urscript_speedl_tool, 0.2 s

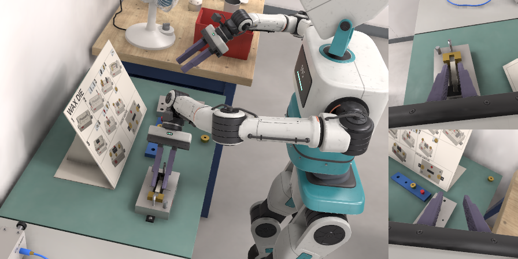R 81 975 1553, -73 64 -24, -31 0 95, 48. L 33 1097 1071, -13 68 -72, -99 0 17, 22. Base. Camera 1150, 8 63 77, 99 -13 0

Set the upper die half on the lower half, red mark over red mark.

speedl(in_tool([0.000, 0.000, 0.000, 0.00, 0.00, 0.00]), a=5) # right
rq_move(160) # right
speedl(in_tool([0.056, 0.004, -0.095, -0.08, -0.03, 0.11]), a=5) # left
rq_move(212) # left
set_base([0.000, 0.000, 0.00])
